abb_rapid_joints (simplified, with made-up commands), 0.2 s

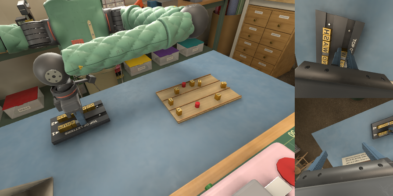R joints 114 67 -84 111 -71 112 -131, 632 -409 273, 0 0 -100, 0 100 0, 110. L joints 99 22 -93 105 98 -89 0, 682 -85 36, -1 1 -100, 99 12 -1, 17. Torso joints 455. Camera 1120 37 442, -72 22 -66, 36 93 -8
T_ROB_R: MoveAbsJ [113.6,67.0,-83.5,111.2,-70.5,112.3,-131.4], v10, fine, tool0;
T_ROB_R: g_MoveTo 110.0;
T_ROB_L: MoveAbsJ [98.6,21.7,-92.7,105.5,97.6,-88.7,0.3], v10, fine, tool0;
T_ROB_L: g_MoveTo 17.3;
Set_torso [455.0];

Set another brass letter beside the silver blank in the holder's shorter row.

T_ROB_L: MoveAbsJ [98.5,21.7,-92.8,105.5,97.6,-88.7,0.3], v10, fine, tool0;
T_ROB_L: g_MoveTo 31.3;
